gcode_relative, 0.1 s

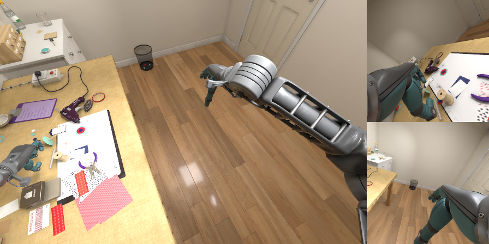R 618 -37 1114, 15 26 -95, 97 15 19, 96, tips 15 -12 123, 21 106 124, 4 106 125, -13 107 122. L 383 621 893, 20 21 -96, -94 -23 -25, 27, tips 16 -18 106, 16 -76 107, 6 -43 74, -10 -40 66. Base. Camera 229 6 1492, 54 5 -84, 9 -100 0

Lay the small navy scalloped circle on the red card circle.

T2 G91 G1 X-3.3 Y-3.9 Z1.1 A1.4 B-1.5 C0.0 S26.6
